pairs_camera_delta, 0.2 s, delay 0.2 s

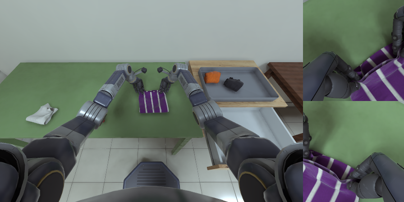R 70 -67 841, -29 83 48, -11 -53 84, 0, tips 16 43 124, 21 54 127, 5 53 126, -13 47 121, -28 49 109. L -63 -63 836, 29 83 48, -11 53 -84, 0, tips 15 -41 125, 22 -51 126, 5 -51 126, -13 -47 121, -28 -48 109. Base. Head 0 56. Camera 1490, 0 -56 -83

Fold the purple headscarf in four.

R: position x=+0 y=-4 z=+1 rotation rx=+5.8 ry=-0.4 rz=+0.3 grip=+7 thumb thumb_x=+0 thumb_y=-14 thumb_z=+0 index index_x=+0 index_y=+12 index_z=-1 middle middle_x=+0 middle_y=+14 middle_z=+0 ring ring_x=-1 ring_y=+23 ring_z=+2 little little_x=-1 little_y=+22 little_z=+1 | L: position x=+0 y=-4 z=+2 rotation rx=+5.9 ry=+0.4 rz=-0.2 grip=+7 thumb thumb_x=+0 thumb_y=+12 thumb_z=-1 index index_x=-1 index_y=-13 index_z=+0 middle middle_x=-1 middle_y=-16 middle_z=-1 ring ring_x=-1 ring_y=-19 ring_z=+1 little little_x=-1 little_y=-23 little_z=+1 | base forward=+0 left=+0 turn_left=+0.0
